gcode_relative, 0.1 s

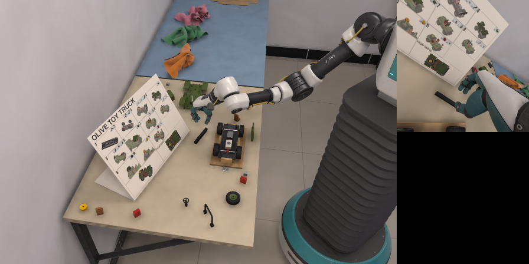R 526 -498 879, -1 1 -100, 43 -90 -1, 27, tips 15 26 124, 24 68 125, 6 68 125, -10 40 66, -22 39 59. Base. Camera 1165 391 1877, -41 -59 -70, -82 58 -1

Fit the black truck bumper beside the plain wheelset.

G91 G1 X0.3 Y-0.6 Z-9.9 A0.0 B0.0 C0.0 S26.9
